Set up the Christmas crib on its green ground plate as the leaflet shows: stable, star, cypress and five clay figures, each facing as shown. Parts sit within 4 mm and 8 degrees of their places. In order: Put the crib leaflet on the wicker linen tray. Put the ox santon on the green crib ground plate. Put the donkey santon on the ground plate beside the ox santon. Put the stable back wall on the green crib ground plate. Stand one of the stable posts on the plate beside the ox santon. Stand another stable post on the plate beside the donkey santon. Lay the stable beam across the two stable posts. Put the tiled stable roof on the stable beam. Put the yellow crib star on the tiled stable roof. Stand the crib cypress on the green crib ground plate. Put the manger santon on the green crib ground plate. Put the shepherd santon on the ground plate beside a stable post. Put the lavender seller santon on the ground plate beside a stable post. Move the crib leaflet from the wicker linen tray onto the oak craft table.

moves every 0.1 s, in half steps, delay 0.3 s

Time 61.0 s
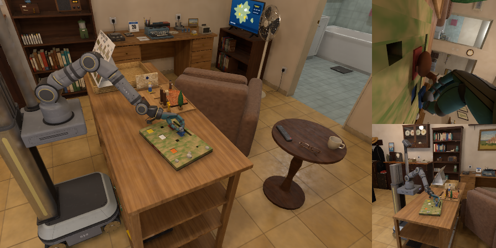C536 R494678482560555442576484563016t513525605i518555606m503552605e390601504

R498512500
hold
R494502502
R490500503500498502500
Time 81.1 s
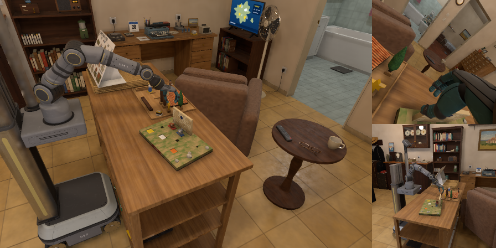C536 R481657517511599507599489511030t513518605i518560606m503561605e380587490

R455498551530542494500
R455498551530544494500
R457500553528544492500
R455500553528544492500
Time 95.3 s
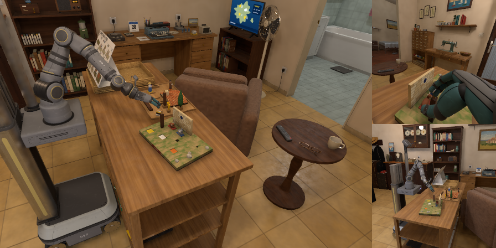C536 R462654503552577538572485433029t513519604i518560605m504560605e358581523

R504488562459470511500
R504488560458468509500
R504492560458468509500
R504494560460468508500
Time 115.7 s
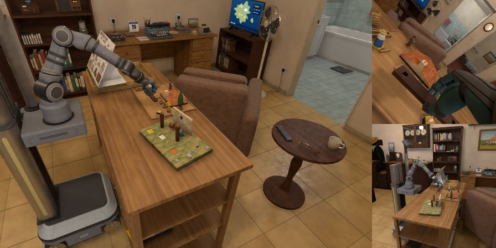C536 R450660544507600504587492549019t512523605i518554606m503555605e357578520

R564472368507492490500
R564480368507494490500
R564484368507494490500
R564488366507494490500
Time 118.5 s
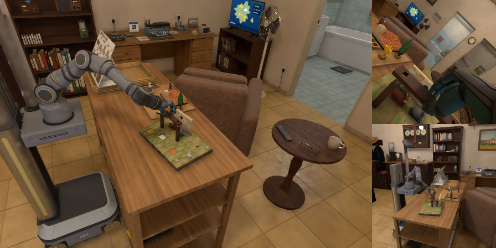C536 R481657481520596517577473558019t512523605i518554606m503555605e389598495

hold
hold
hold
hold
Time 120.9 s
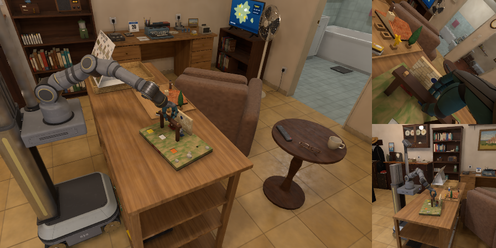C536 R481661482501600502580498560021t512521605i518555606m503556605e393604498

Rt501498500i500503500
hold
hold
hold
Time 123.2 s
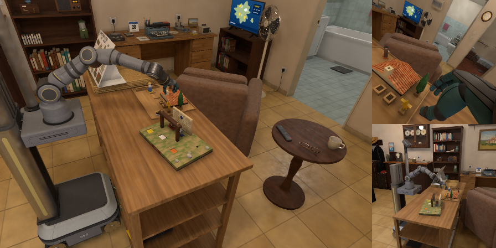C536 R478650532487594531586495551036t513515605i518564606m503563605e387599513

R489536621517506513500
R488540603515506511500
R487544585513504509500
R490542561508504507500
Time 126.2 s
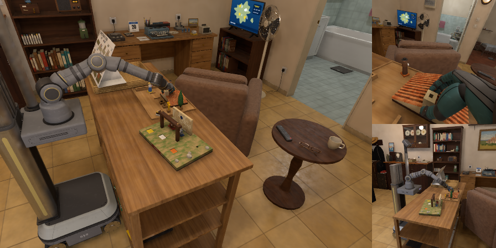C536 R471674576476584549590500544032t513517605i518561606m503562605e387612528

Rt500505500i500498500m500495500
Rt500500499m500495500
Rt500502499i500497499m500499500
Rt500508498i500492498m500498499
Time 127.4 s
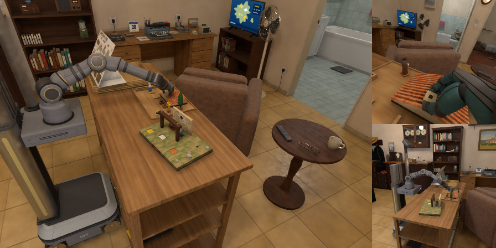C536 R471674576476584549590500544017t513524605i517553606m503554605e387612528

R500458498
R500452498500498498500
R500440498
R498420494502496498500
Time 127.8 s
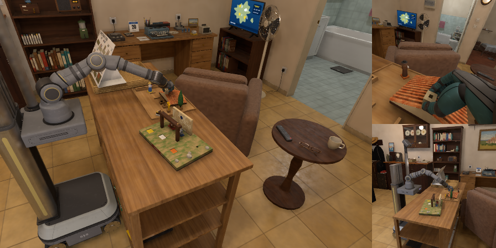C536 R471671576476584549590500544017t513524605i517553606m503554605e386611528

R493402490502494498500
R489384485504490496500
R485378477504490496500t500517495m501495498
R480382471504490496500
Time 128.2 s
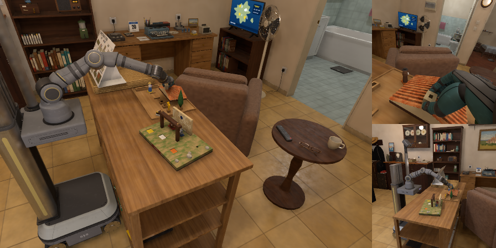C536 R471661576476584549589500545017t513524605i517553606m503554605e385607527

R478394467502490496500
R478414467502492496500
R480436469
R485460477502496498500
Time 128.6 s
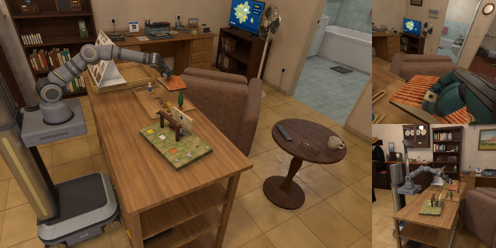C536 R469643573475584549587497550017t513524605i517553606m504554605e382600525

hold
hold
hold
hold
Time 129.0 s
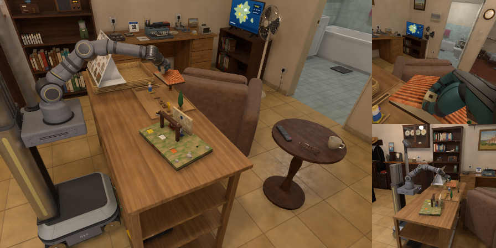C536 R466633568475584549585495552017t513524605i517553606m504554605e379594522

hold
hold
B500497500
B499489500
B499478500
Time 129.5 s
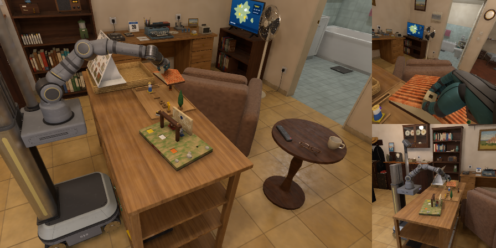C536 R465633568475584549585495553017t513524605i517553606m504554605e378594522

B498466500
B497455500
B497447500
B496441500
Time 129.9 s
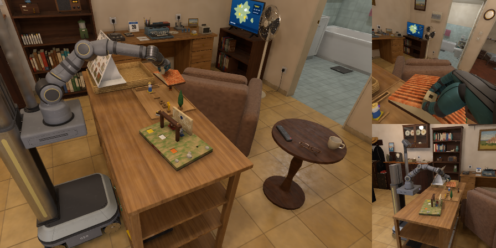C536 R467633564475584548585495553017t513524605i517553606m504554605e380594517

B496437500
B496434500
B496434499
B496437499
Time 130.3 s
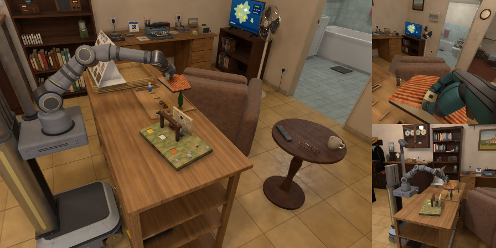C536 R476633543475584549585495553017t513524605i517553606m504554605e389594497

B497442500
B497449500
B497458500
B498469500
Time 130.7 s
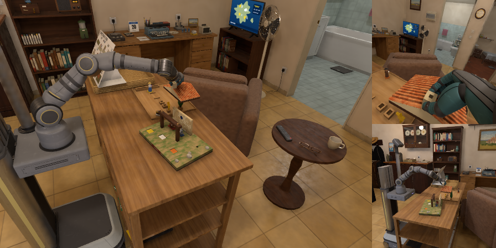C536 R487633517475584549585495552017t513524605i517553606m504554605e400594471

B499480500
hold
hold
hold
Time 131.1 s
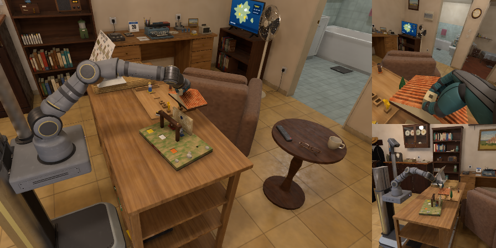C536 R494633499475583549585495553017t513524605i517553606m504554605e407594454

hold
hold
hold
hold
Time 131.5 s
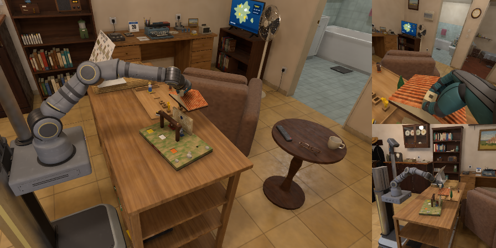C536 R495633498475584549585495553017t513524605i517553606m504554605e408594452

R493490488
R482482475502498498500
R465478454502494498500
R450480437502492498500
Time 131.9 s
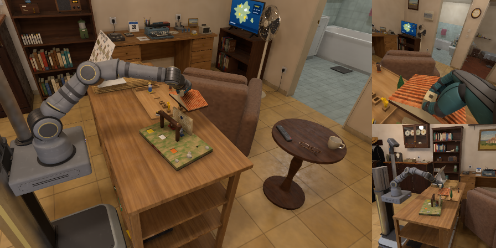C536 R495633498475584549585495553017t513524605i517553606m504554605e408594452

R437494422502490498500
R431510416502488496500
R437532428502488496500
R451548445502490498500
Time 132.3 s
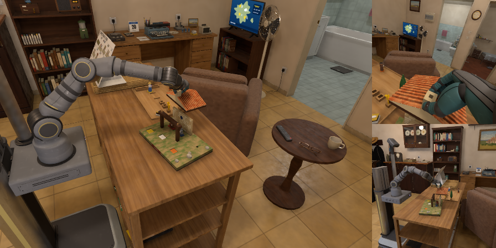C536 R490630493475584549584494554017t513524605i517553606m504554605e404589450

R470552468502492500500
R485546483
R494530492
R498516496
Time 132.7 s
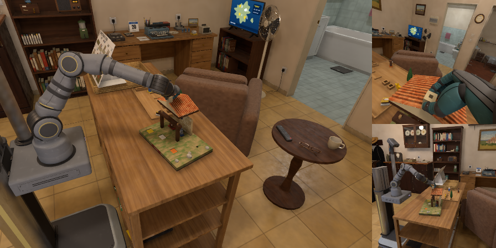C536 R481634481474584548581491559017t513524605i517553606m504554605e397582446

hold
hold
hold
hold
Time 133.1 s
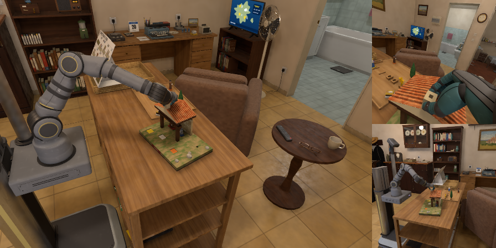C536 R478640479473583548579491560017t513524605i517553606m504554605e398582445

R502498498498500496500
R502498498496502494500
R502504498
R502510498
R500514498
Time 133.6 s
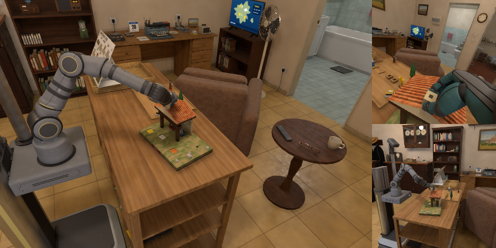C536 R479640479473584548579491560017t513524605i517553606m504554605e398582445

R500516500
R500514500
R502512500
R502512498
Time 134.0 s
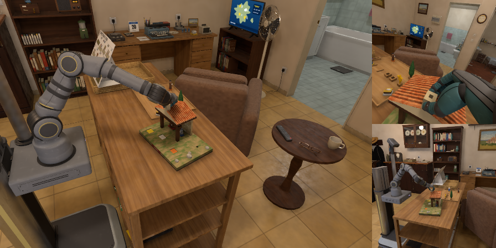C536 R479642479475585547580491560017t513524605i517553606m504554605e397582445

R502510498
R500508498
R500506498
hold
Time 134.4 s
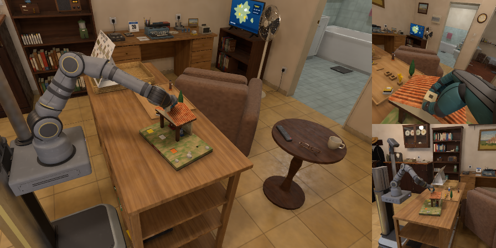C536 R479644479475585547580491560017t513524605i517553606m504554605e398583446

hold
hold
R500500500t500512496i500489496m500496498
Rt500504499i500496499m500499499
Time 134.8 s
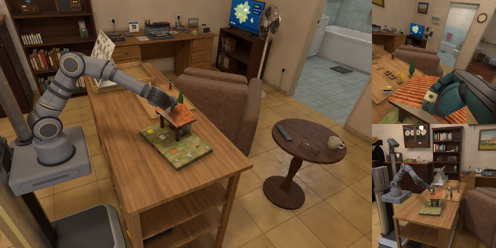C536 R479645479475585547580491560017t513524605i517553606m504554605e398583446

Rt500499500i500501500m500501500
Rt500499500i500502500m500502500
Rt500499500i500502500m500502500
Rt500498500i500502500m500502500
Rt500495500i500506500m500505500
Rt500494500i500507499m500505500
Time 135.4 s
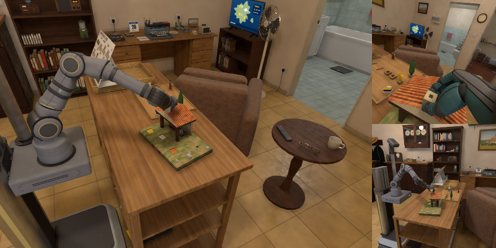C536 R479645479475585547580491560021t513522605i518556606m504556605e398583446

Rt500496500i500504499m500504500
hold
hold
hold
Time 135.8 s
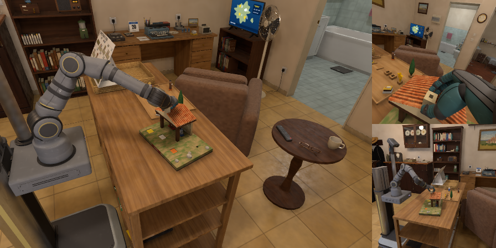C536 R479645479475585547580491560031t513518605i518561606m504560605e398583446

R506488494498500500500
R509474485
R514454475494504494500
R524442474489506491500t500505500i500497500m500497500
R546446493481508485500i500495500m500495500
R569460516477512483500t500502500i500498500m500498500
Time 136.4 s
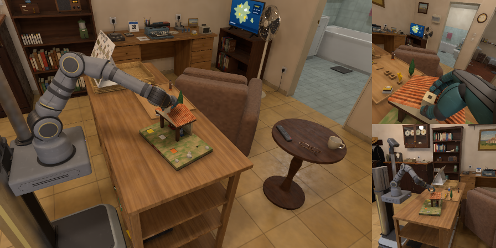C536 R479644478475585546580491560032t513517605i518562605m504562605e398583446

R578482535475512482500t500506499i500497500m500498500
R577498541475512484500t500501500
R564510538477510485500t500506498i500496499m500498499
R550516529481508489500t500499500i500499500m500499500
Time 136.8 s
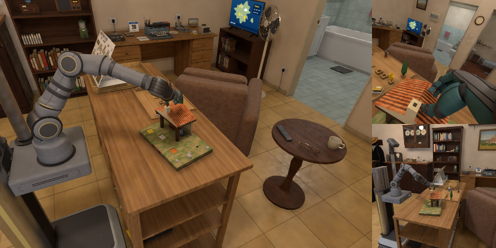C536 R485636476482590540581491557025t513521605i518558605m504558605e398583446

R531514520488506493500
hold
Ri500501500
hold
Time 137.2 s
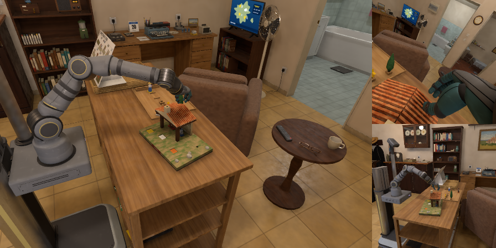C536 R497637481491596528584492554019t513525604i518555605m504557605e403588451

hold
hold
B500507500
B500519500
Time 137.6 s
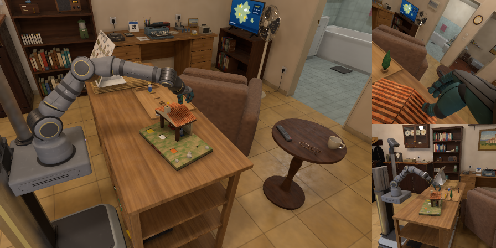C536 R499638483493596526584492553022t513522604i518557605m504557605e403590453

R498500504 B500532500
B500543500
B500552500
B500559501
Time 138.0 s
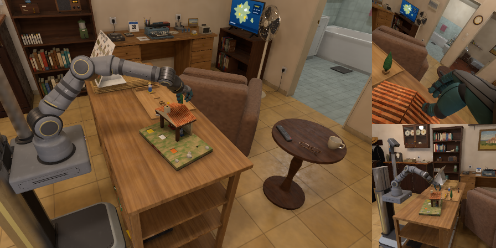C536 R497638487493596526584492553022t513522604i518557605m504557605e402590456

B500563501
B500563500
B500561500
B500555500
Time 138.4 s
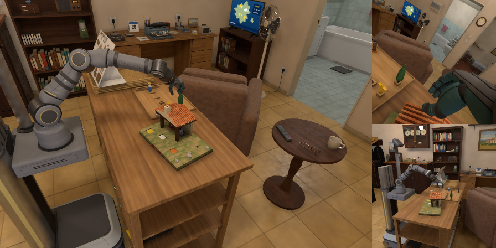C536 R486638508493596526584492553022t513522604i518557605m504557605e392590475

B501547500
B501536501
B500524501
B500511500
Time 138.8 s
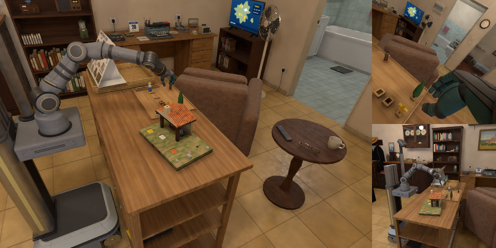C536 R475638531493596526584492553022t513522604i518557605m504557605e381590498

hold
hold
hold
hold
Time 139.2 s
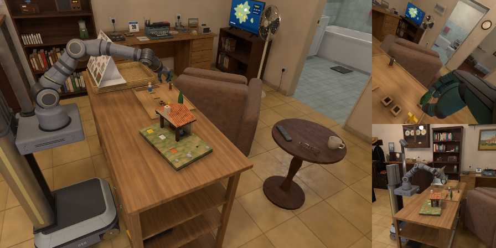C536 R471638539493596526584492553022t513522604i518557605m504557605e376590509

R508510503498502498500
R516522507494502498500
R525540514488506495500
R527556516480508493500
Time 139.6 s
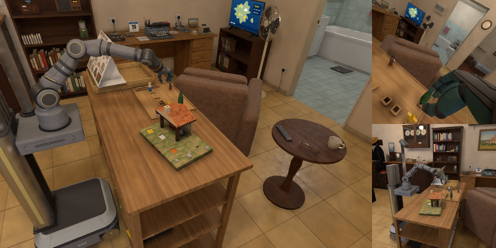C536 R471638539493596526584492553022t513522604i518557605m504557605e376590509

R521574515475510492500
R513584511471512492500
R504584508474510494500
R502578504476510495500
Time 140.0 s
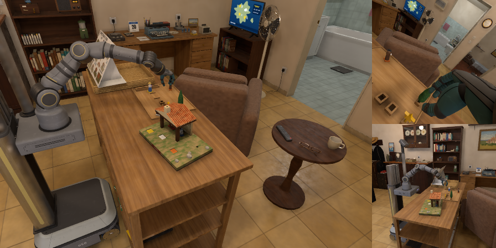C536 R475645541496598519586494551022t513522604i518557605m504557605e378593511

R500562502482508497500
R500548500486506499500
R500528500
hold
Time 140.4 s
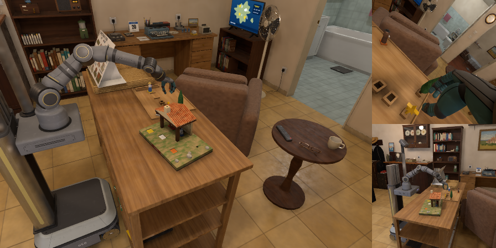C536 R476658542500600505588498547022t513522604i518557605m504557605e378598517

hold
hold
hold
R500512498
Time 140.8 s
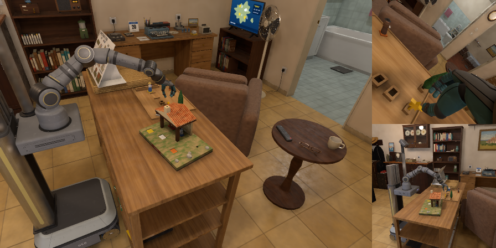C536 R476663542500600500589500545022t513522604i518557605m504557605e377601520

R500526498
R500542496
R500548498
R500548498
R500546498
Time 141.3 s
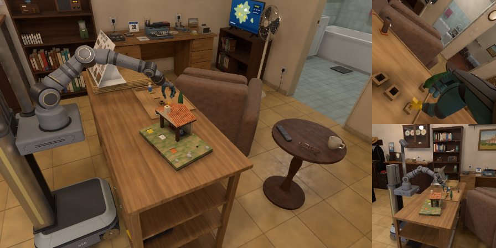C536 R476665542500600500589500545022t513522604i518557605m504557605e378601520

R502538498
R502532498
R500522500
R500516500
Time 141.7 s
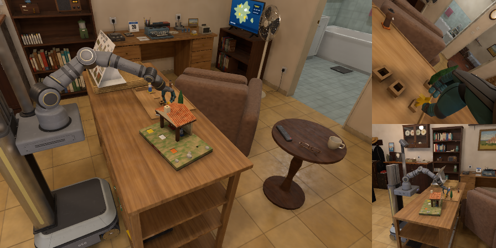C536 R476673541500600500589500545022t513522604i518557605m504557605e379604521

hold
hold
hold
Rt500502500i500498500m500497500
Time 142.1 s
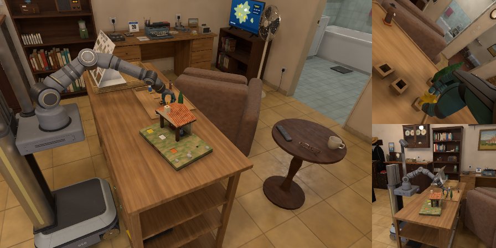C536 R476676541500600500589500545022t513522604i518557605m504557605e380605521

Rt500505500i500496500m500495500
Ri500496500m500495500
Rt500504500i500495500m500495500
Rt500504500i500495500m500495500
Rt500504500i500495500m500495500
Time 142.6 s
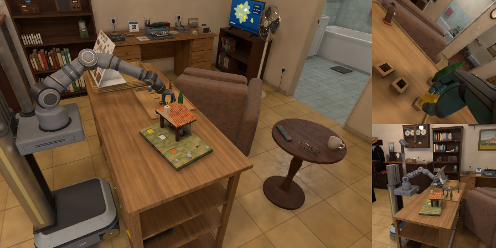C536 R476677541500600500589500545018t513524604i518555605m504554605e380605521

Rt500504500i500495500m500494500
Rt500504500i500495500m500494500
Rt500502499i500499499m500499499
Rt500505498i500498498
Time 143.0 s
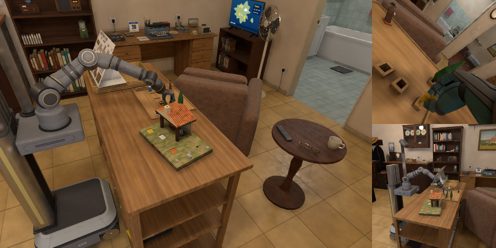C536 R476677541500600500589500545007t513529604i518549605m504548606e380605521

Ri500499499
Rt500505499i500497500m500498499
Rm500497499
hold
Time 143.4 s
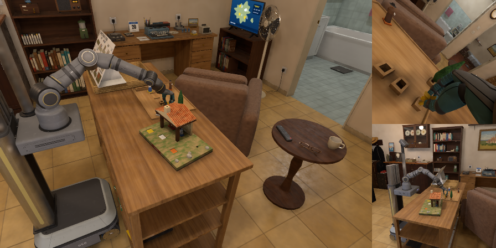C536 R476677541500600500589500545005t513529605i518548605m503547606e380605521

hold
hold
R500486498
R500474498
